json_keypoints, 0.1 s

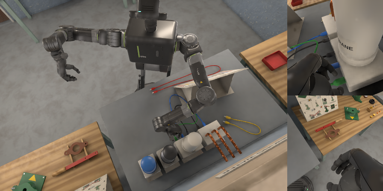R 278 -410 1202, -22 42 -88, 84 -38 -39, 28, tips 15 25 124, 21 69 125, 4 68 125, -12 69 122, -28 71 110. L 488 230 897, 38 14 -91, 60 -78 14, 16, tips 15 -25 125, 15 -69 126, 6 -44 71, -10 -41 62, -21 -39 58. Base. Camera 740 132 2089, -40 -13 -91, -17 98 -6
{"right": {"points": [303.9, -460.5, 1307.8, 257.4, -400.7, 1211.6, 297.6, -418.9, 1192.8], "thumb": [14.6, 25.3, 124.4], "index": [20.8, 68.5, 125.2], "middle": [3.7, 68.0, 125.3], "ring": [-12.5, 69.1, 121.7], "little": [-28.0, 70.9, 109.5]}, "left": {"points": [442.4, 213.6, 1006.4, 499.3, 215.6, 899.3, 477.4, 244.1, 894.3], "thumb": [15.1, -24.9, 124.6], "index": [15.0, -68.7, 125.7], "middle": [6.5, -43.5, 71.4], "ring": [-10.1, -40.6, 62.4], "little": [-21.2, -39.1, 57.9]}, "base": [0.0, 0.0, 0.000]}

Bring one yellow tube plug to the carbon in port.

{"right": {"points": [303.5, -460.4, 1307.9, 257.1, -400.6, 1211.7, 297.5, -418.9, 1192.9], "thumb": [14.6, 25.4, 124.4], "index": [20.8, 68.9, 125.2], "middle": [3.7, 68.0, 125.4], "ring": [-12.4, 69.2, 121.6], "little": [-28.0, 71.1, 109.5]}, "left": {"points": [429.7, 213.3, 1039.3, 488.3, 213.8, 933.1, 466.3, 241.3, 927.1], "thumb": [14.8, -25.4, 124.3], "index": [14.9, -69.3, 125.6], "middle": [6.5, -43.6, 73.1], "ring": [-10.2, -40.9, 63.7], "little": [-20.9, -39.0, 59.4]}, "base": [0.3, 0.0, -0.001]}
